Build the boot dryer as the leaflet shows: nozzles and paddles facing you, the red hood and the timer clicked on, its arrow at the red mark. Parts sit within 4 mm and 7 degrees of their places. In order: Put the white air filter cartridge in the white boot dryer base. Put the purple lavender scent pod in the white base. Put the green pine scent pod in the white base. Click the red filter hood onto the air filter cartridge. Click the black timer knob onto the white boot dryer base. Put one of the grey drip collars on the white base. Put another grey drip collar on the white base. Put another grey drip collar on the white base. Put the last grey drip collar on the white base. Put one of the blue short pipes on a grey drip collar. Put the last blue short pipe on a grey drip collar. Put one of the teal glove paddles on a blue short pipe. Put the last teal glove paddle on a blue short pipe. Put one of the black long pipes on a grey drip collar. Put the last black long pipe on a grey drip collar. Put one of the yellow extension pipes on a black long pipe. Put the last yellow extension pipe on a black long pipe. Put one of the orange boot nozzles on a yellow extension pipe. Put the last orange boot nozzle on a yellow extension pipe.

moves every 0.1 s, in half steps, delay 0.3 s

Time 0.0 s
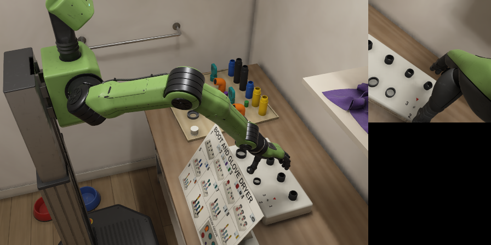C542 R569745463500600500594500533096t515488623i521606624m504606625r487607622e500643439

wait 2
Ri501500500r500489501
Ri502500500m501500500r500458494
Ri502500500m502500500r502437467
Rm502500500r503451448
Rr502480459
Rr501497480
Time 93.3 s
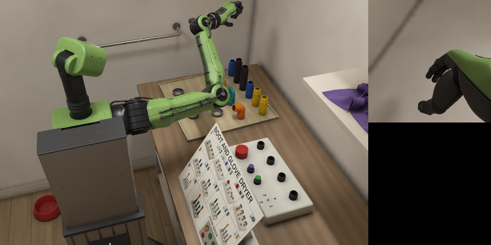C542 R553688622556566550551425542050t515514624i523579625m506579625r490540567e527725534

R484598509480512530500
R482602509478512528500
R480604507479512525500
R479604505481512524500
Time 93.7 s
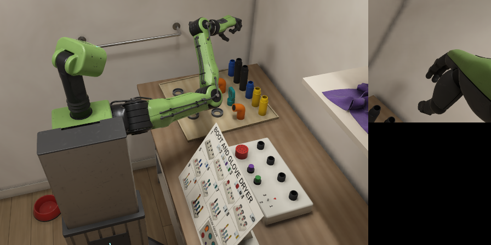C542 R551708624542584534570446546050t515514624i523579625m506579625r490540567e521730540

R478604501481512521500
R478604497480512520500
R480606493481512519500
R481606491483514517500
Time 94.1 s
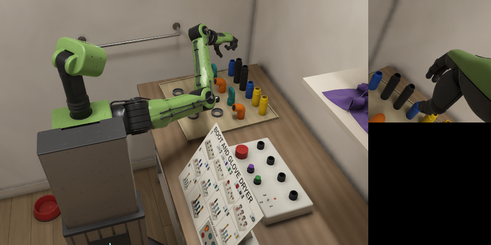C542 R547732625526595517583469546050t515514624i523579625m506579625r490540567e515736544

R482606489483514515500
R481602484484512512500
R485594483485510511500
R489582485489510508500
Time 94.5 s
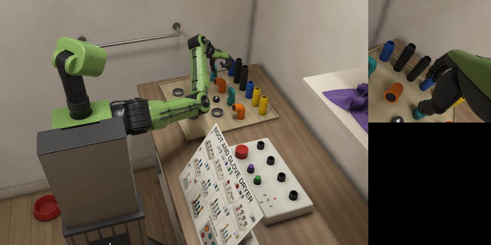C542 R542755623513599502591487540050t515514624i523579625m506579625r490540567e510743545

R493566488494506505500
R495548494497502502500
R498524497
R499506498500500500500
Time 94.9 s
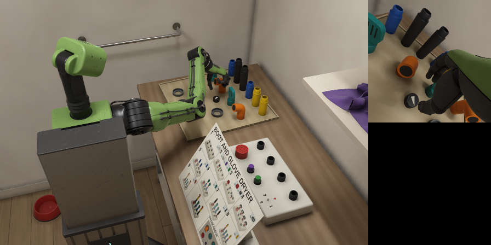C542 R538776619505599490594499533050t515514624i523579625m506579625r490540567e506749544

hold
hold
R500498500
hold
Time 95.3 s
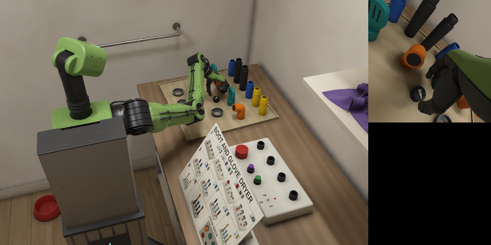C542 R537783618504599488595500532050t515514624i523579625m506579625r490540567e505751543

hold
R498498501
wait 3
R500512500
R502526499t500505500i500496500m500497500
R500532500500498500500i500495500m500496500
